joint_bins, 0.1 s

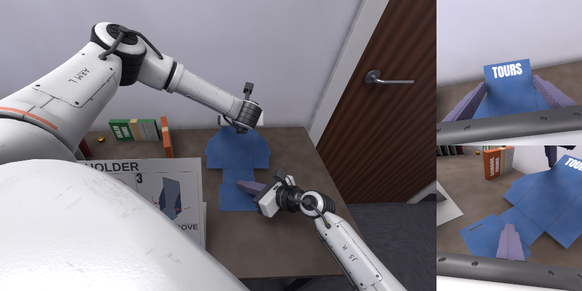R joints 43 -2 -67 60 -100 38 -51, 471 235 778, 9 82 -56, 99 -11 0, 0. L joints 95 40 -125 89 -139 67 112, 634 377 872, 57 47 -67, 63 -77 -1, 111. Torso joints 370. Base. Head 40 45. Camera 132 52 1341, 54 45 -71, 64 -77 0

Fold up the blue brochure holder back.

128 128 128 128 128 128 128 0 127 125 124 141 110 148 145 193 128 128 128 128 128 128
